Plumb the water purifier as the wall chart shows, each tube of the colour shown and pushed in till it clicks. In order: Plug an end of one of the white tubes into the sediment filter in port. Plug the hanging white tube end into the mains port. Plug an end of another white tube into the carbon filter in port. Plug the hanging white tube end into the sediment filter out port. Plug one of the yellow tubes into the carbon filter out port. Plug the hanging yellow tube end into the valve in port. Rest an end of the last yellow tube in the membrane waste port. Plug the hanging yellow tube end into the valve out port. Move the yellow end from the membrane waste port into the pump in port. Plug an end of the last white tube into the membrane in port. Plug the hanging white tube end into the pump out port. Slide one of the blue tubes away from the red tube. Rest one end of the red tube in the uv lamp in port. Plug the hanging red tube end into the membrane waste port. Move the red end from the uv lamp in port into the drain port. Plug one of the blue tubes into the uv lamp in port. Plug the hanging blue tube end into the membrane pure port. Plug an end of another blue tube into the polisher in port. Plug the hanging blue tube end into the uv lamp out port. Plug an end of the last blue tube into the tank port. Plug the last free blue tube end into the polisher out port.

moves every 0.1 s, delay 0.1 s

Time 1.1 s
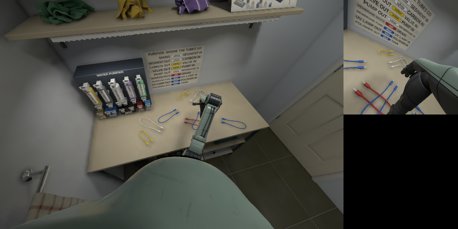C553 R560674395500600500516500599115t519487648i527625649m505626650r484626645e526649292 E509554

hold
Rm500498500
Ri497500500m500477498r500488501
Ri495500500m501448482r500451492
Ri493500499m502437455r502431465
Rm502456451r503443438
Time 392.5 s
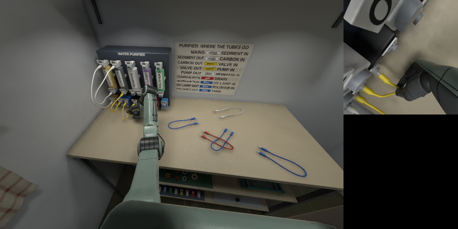C543 R427640411406534507534594496000t518546649i523563651m508554576r486552568e480612321 E416543

Rm500500501r500499501
Rt502511497i501491497
Rm500500502r500499502
Rt502510497
Ri501492497m500499502
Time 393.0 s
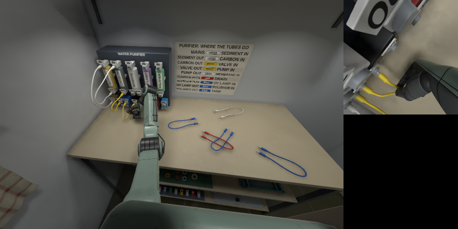C543 R427639411406534507534594496000t518546650i522563651m508554577r486551569e480613321 E416543

hold
Rr500500501
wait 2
Rt502509498i501493498m500500501r500499501
Ri501494498m500500502r500499502
Rt502508498m500500503r500499502
Rt502507498i501495498m500500503r500499503
R501500501m500500503
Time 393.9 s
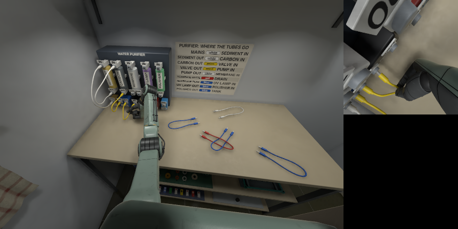C543 R427639411406534507534594496000t518546650i522563650m508553582r487550573e480613321 E416543

R502499501500501500500m500500503r500500502
R502499502501502500500t502507499r500500502
R502499502501503500500m500500502
R502499502i501496499
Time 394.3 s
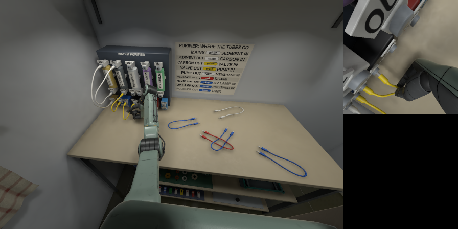C543 R428639412406534510533594496000t518545650i522563650m508553585r487549576e480614321 E416543

R502499503501502500500r500500501
Rm500500501
hold
R501499501
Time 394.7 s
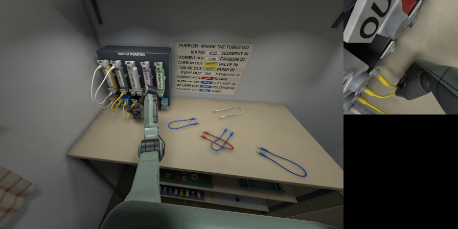C543 R428639412407534512533594496000t518546650i523564651m508553587r487549577e480614320 E416543

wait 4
Rr500500501
hold
hold
R500498499
R499498497
R498498496
R497498496
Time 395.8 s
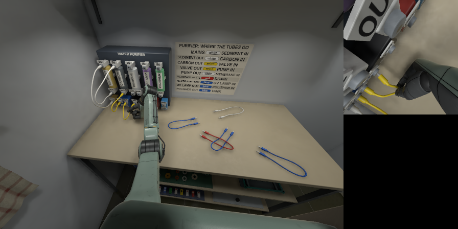C543 R428639412407534512533594496000t518546650i523564651m508553587r486549578e480615320 E416543

hold
hold
hold
hold
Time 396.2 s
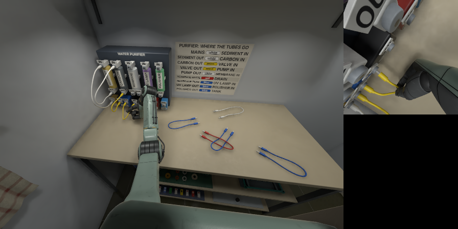C543 R427638411407534512533594496000t518546650i523563651m508553587r486549578e479616319 E416543

Rt502505499i500496499m500500501
Rt502500499i499502500m500500502r500499501
Rt502494499i499508500m500500502r500499502
Rt502493499i498510500m500500502
Rt502494499i499510499
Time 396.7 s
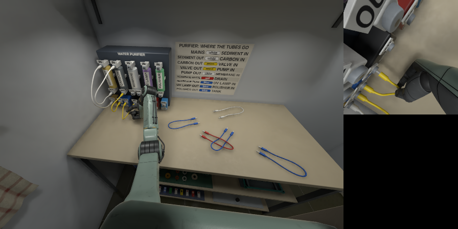C543 R427638411407534512533594496000t519542649i522567651m508553589r487548579e479616319 E416543

Rt501496499i499505499
hold
hold
hold
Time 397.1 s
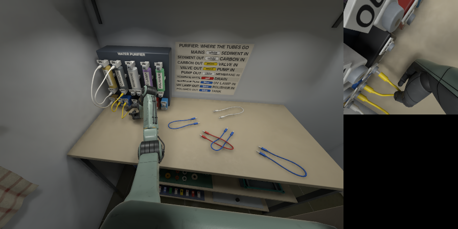C543 R427638411407534512533594496008t519536648i521574650m508553590r487548579e479616319 E416543

Rt501501500
Rt501502500
hold
Rt500502500
Rt500502500
Rt500502500
hold
Rt500502500
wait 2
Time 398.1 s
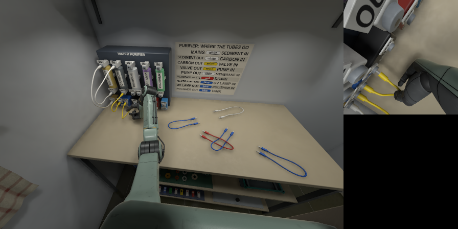C543 R427638411407534512533594496006t520538649i521574650m508553590r487548579e479616319 E416543

R502499504501504500500
R504498508502507500500
R506497510503510501500
R506496512504512501500
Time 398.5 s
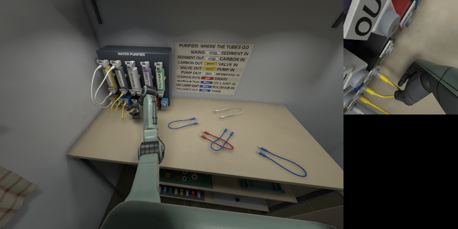C543 R428638412407533517533594496005t519539649i521574650m508553590r487548579e480617319 E416543

R506497512504511500500
R504498511504511500500
R503498511504511501500t501500499
R503498510504510501500
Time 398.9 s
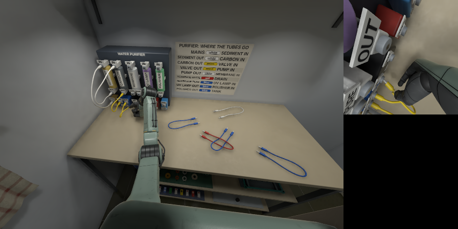C543 R431636419412531535532595496005t519539649i521574650m508553590r487548579e480621316 E416543

R503499508503509500500t500499500
R502498507503508500500
R502499504502505501500
R501500501
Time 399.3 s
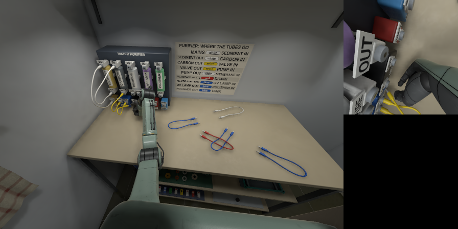C543 R432636423418528549530595496006t520539648i521574650m508553590r487548579e479624314 E416543

hold
hold
hold
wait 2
R492500500499504500500t500495500i500505500
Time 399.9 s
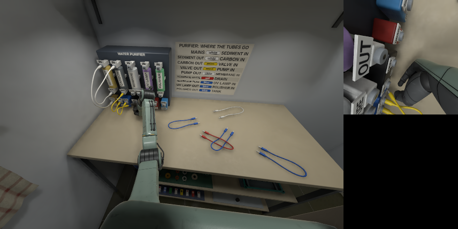C543 R433636424418528550530595496006t520539648i521574650m508553590r487548579e479624314 E416543

R484499500498508500500t500492500i499508500
R478499499497511501500t500490500i499510500
R477499499497513501500t500491500i499509500
R479499499497512501500
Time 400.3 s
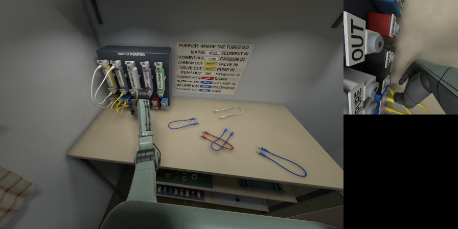C543 R427635424423528557528595491017t520531648i520581650m508553590r487548579e474624313 E416543

R483499500498510501500
R490499500499506501500
hold
hold
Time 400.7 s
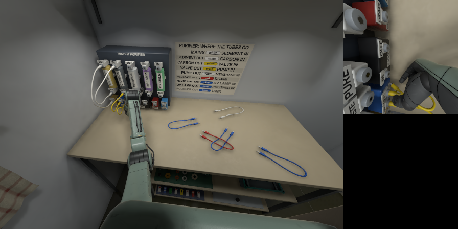C543 R420635424432529567525595484025t519526648i520587650m508553590r487548579e468624312 E416543

hold
R500500500
hold
hold
R497501502
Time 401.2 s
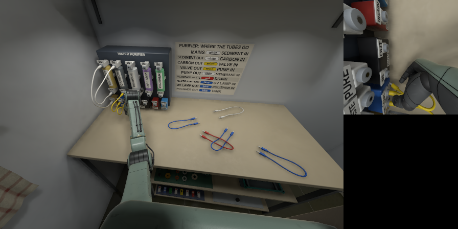C543 R420635424432529567525595484025t519526648i520587650m508553590r487548579e468624312 E416543

R494502504
R492502506
R491502507
R492502506
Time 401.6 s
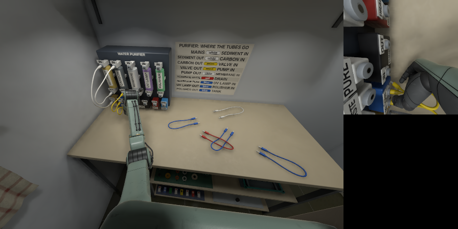C543 R417636427432529567525595484025t519526648i520587650m508553590r487548579e467622313 E416543

R493502505
hold
hold
hold
